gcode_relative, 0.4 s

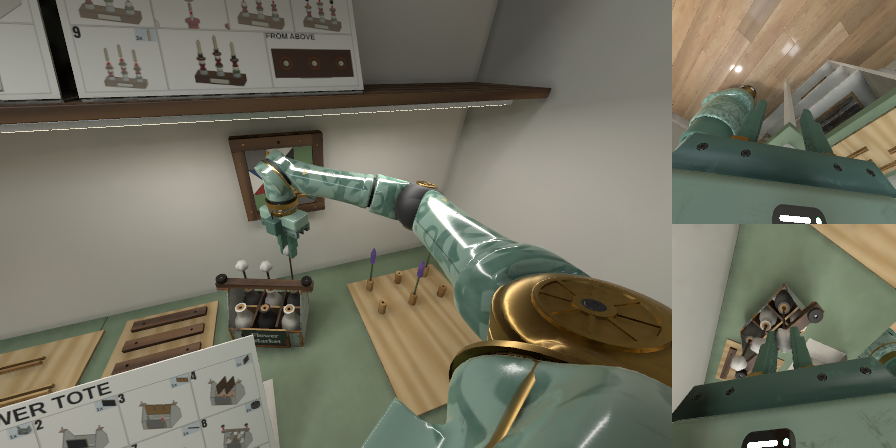R 518 -303 1070, 0 1 -100, -98 -22 0, 19. L 343 558 1014, 0 1 -100, 100 6 0, 48. Base. Head -45 34. Camera 106 -62 1464, 59 -59 -56, -71 -71 0

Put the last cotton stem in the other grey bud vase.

T1 G91 G1 X-0.4 Y-0.6 Z-32.9 A0.0 B0.0 C0.0 S16.7
